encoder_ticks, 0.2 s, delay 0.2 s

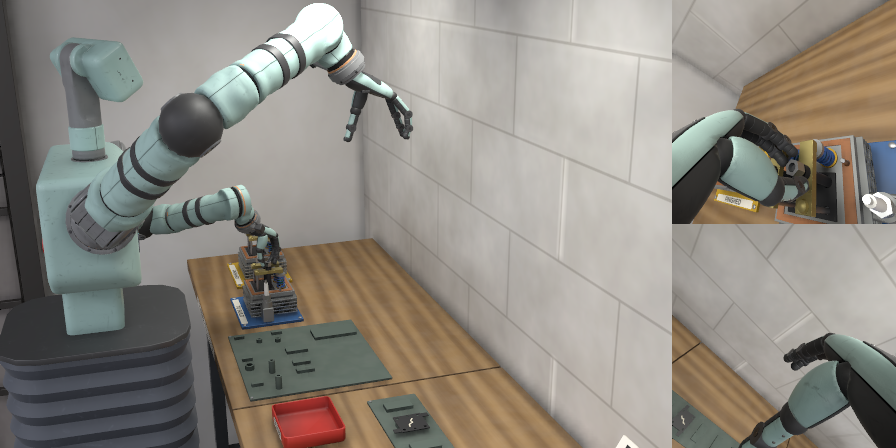R joints 130 79 -96 89 -106 95 -172, 485 -283 1464, 0 0 -100, 100 0 0, 81, tips 13 -10 103, 18 89 104, 3 90 105. L joints 7 49 -16 127 59 -124 116, 379 346 1023, -1 -1 -100, -76 -65 1, 21, tips 13 -22 104, 21 -56 106, 6 -56 105. Torso joints 406. Base. Camera 85 -1640 1756, 22 93 -30, 97 -24 -3
3523,2943,959,3057,846,3123,88,81,13,-10,103,18,89,104,3,90,105,2131,2603,1866,3494,2723,634,3371,21,13,-22,104,21,-56,106,6,-56,105,406,0,0,2048

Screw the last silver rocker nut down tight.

3525,2945,960,3059,845,3125,89,81,13,-10,103,18,89,104,3,90,105,2155,2526,1873,3478,2764,448,3535,21,13,-22,104,21,-57,106,6,-56,105,406,0,0,2048
